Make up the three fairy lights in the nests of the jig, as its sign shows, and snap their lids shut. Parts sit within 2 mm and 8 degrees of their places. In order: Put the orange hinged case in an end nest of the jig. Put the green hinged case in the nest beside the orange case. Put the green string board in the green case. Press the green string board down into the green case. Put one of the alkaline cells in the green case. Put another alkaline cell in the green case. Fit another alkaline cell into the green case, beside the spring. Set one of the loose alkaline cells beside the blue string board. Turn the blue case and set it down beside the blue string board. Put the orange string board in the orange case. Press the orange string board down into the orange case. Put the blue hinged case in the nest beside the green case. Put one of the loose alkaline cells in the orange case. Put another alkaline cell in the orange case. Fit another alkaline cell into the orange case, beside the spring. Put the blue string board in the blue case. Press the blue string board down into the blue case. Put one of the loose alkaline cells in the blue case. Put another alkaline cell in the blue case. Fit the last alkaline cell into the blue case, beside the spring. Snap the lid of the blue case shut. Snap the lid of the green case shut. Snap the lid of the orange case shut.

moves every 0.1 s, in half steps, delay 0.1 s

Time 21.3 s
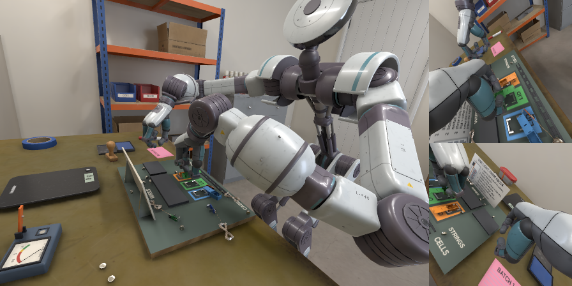C518 R451569439500600499447500415003t524541633i527575636m509554593e477522577 L489576396498600498561500421004t524460633i527426635m509445579e598562329

L506514499
hold
L500500500
hold
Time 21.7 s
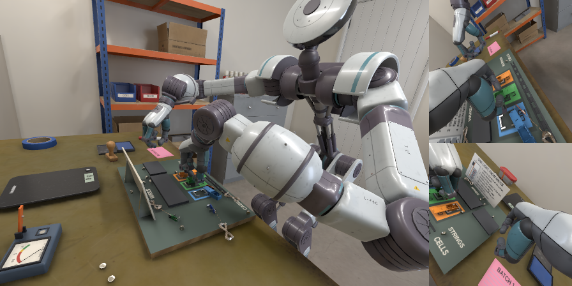C518 R451569439500600499447500415003t524541633i527575636m509554593e477522577 L491578396498600499561500421004t524460633i527426635m509445579e599563329

L499504502499500497500
L499508502496498495500
L499512502495496497500
L499514502
L500512500
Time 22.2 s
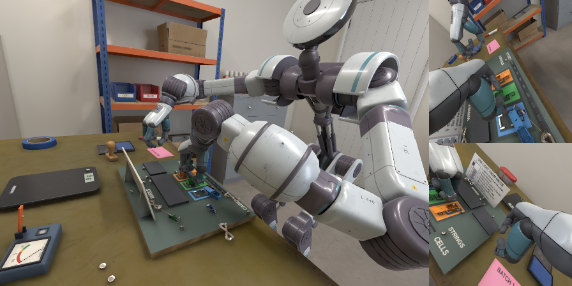C518 R451569439500600499447500415003t524541633i527575636m509554593e477522577 L490580396501600497562497422004t524460633i527426635m509445579e599563330

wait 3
Lt500497499i500503499
Lt500499500i500501500
Lt500501500i500499500
hold
Lt500502500i500498500
Lt500502500i500498500
Lt500503500i499495500m500501503
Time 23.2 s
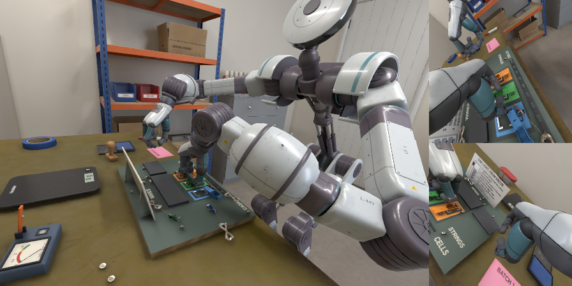C518 R451569439500600499447500415003t524541633i527575636m509554593e477522577 L490581396501600496562497422006t524462633i527424636m509445579e599563330

Lt500501500i499496500m500500507
Lm500501510
Lm500501509
L500492500t500496500i500504500m500500507
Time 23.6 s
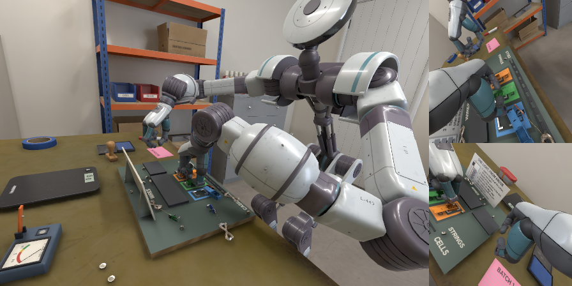C518 R451569439500600499447500415003t524541633i527575636m509554593e477522577 L490581396500600496562497422009t524463633i526421636m509446589e599563330

L498476499500502500500t500498500i500502499
L496468491500510500500t500496499i500504498m500499499
L494470475500522500500t500499500i500502500m500500501
L491482450501540498500t500501500i500501500
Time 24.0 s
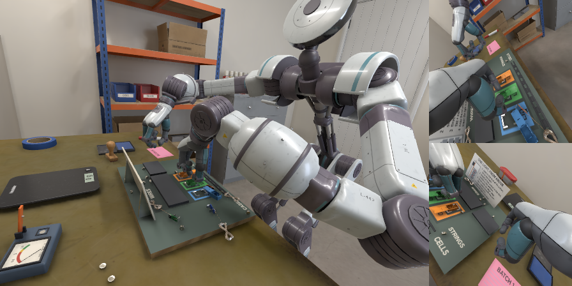C518 R451569439500600499447500415003t524541633i527575636m509554593e477522577 L490576394500600496556497417004t524459633i527424634m509446591e597560329

L483488424502560497500t500499499i500502499m500500499
L479492405502576497500t500499500i500501500m500500501
R498500499 L477490397502584497500t500499500i500501500m500499500
L477490397502588497500t500500501i500500501m500500502e423436502
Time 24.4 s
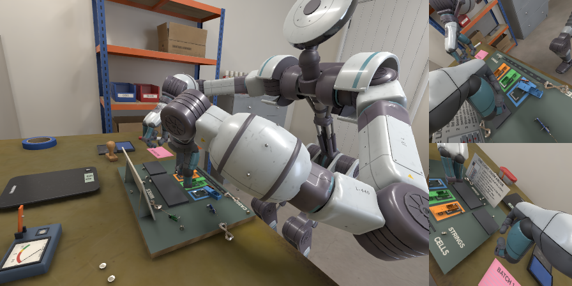C518 R451569439500600499447500415003t524541633i527575636m509554593e477522577 L486574376500600498511498401003t524459633i527425635m509446592e588553328

L478492398499588497500t500500501e424402491
L480494406499580497500e435382484
L486494419499566497500e449392487
Re499492502 L492504444498546499500e464426494
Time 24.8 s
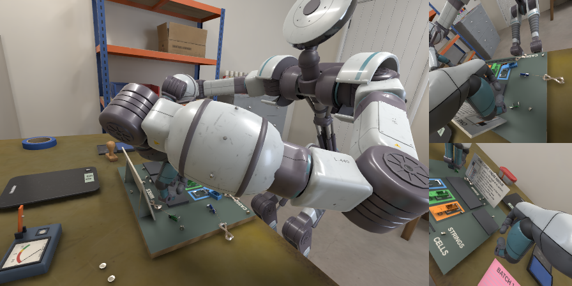C518 R451569439500600499447500415003t524541633i527575636m509554593e477522577 L483573358500600500457500410003t524459633i527425635m509446593e575533326

L496516469498526499500e481462500
L498520487e493482500
L500512496
hold
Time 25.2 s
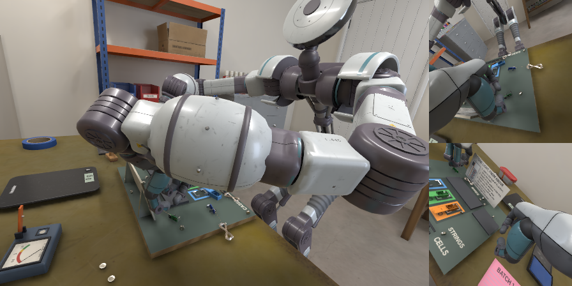C518 R451569439500600499447500415003t524541633i527575636m509554593e477521577 L482575354500600499447500415003t524459633i527425635m509446593e572528326

hold
hold
L506514499500504500500e503492495
L512528496500506500500e508486491
L510532495e510490492
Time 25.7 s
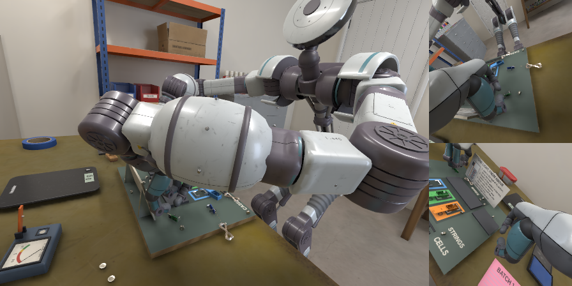C518 R451569439500600499447500415003t524541633i527575636m509554593e477521577 L483578354500600499445499416003t524459633i527425635m509446593e573526325

L506522494500502500500
L503514499
hold
L500500500
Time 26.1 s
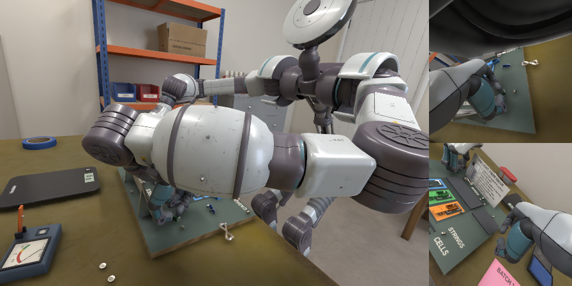C518 R451569439500600499447500415003t524541633i527575636m509554593e477521577 L484581353500600499444499417003t524459633i527425635m509446593e574527325

Lt500498500i500501500
Lt500495500i501505500
Lt500495500
Lt500496500i501505500
Lt500497498i500503498m500500499
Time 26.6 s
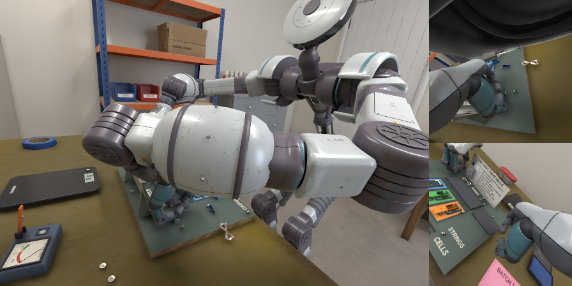C518 R451569439500600499447500415003t524541633i527575636m509554593e477521577 L484581353500600499444499417000t524455634i527429636m509446593e574526324

Lt501490494i501509494m500500496
Lt502484490i503515490
Lt503482490i504516490m500500496
Lt502485492i502514492m500500496
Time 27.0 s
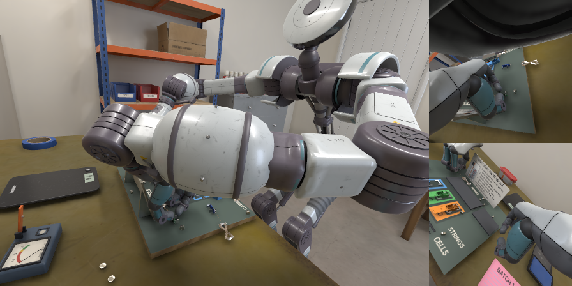C518 R451569439500600499447500415003t524541633i527575636m509554593e477521577 L484581353500600499444499417000t524455633i528429635m509446589e574526324

Lt502487493i502513493m500500496
Lt502488494m500500496
Lm500500496
Lm500500496
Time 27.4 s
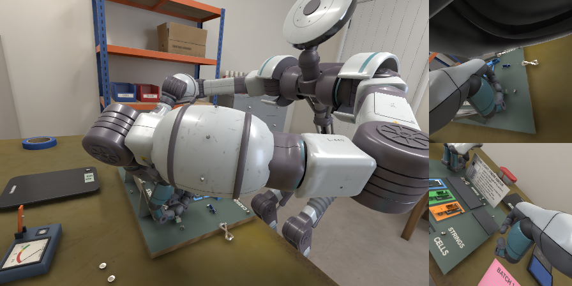C518 R451569439500600499447500415003t524541633i527575636m509554593e477521577 L484581353500600499444499417000t524453633i529431635m509446584e574526324

Lt502487493i501513493m500500496
hold
Lt503486493m500499498
L499490502t502486493i503512493m500499498
